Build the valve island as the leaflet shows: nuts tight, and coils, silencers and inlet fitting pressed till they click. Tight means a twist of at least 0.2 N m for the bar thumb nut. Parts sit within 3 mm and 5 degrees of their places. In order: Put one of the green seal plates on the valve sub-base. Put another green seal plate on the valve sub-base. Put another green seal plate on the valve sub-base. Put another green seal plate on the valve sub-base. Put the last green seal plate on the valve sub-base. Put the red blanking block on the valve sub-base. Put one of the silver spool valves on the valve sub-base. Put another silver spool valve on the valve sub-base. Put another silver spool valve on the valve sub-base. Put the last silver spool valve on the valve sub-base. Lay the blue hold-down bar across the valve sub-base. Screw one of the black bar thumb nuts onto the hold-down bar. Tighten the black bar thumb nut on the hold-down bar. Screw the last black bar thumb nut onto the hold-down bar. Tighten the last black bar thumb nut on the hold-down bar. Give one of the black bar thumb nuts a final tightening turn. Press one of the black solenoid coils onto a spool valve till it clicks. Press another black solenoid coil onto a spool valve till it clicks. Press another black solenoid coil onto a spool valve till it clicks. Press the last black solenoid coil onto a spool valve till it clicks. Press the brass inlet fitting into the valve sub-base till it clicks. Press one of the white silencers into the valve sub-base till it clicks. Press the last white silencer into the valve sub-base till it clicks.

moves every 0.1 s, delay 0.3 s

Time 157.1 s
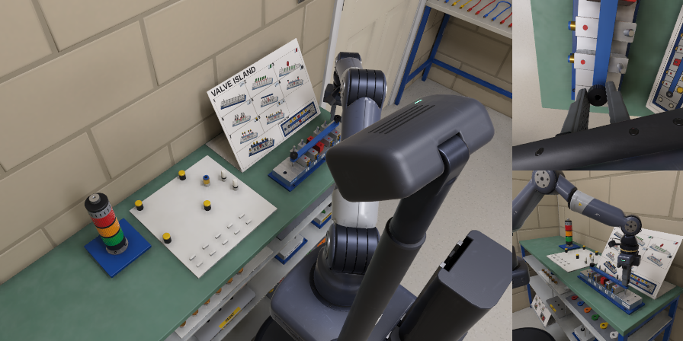C549 R572755522500600500407500536024e565659446

R500500499500523500500
R500500499500546500500
R500500499500555500500
R500500499500555500500
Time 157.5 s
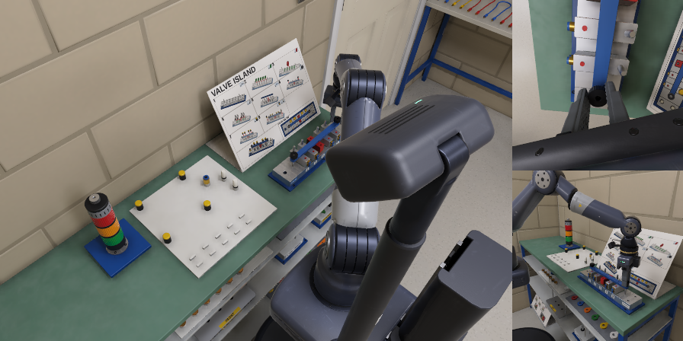C549 R572756522500600500407500536023e565660446

R500500499500556500500
R501500499500555500500
R501500499500555500500
R501500498500556500500
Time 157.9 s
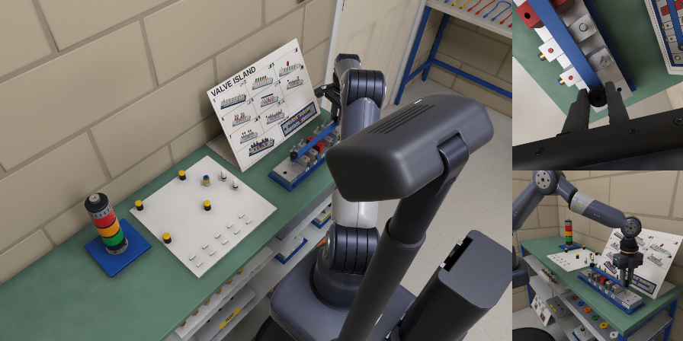C549 R572756522500600500456500590023e565660446

R501500498501555500500
R501500498501556500500
R501500497500555500500
R501500497500556500500
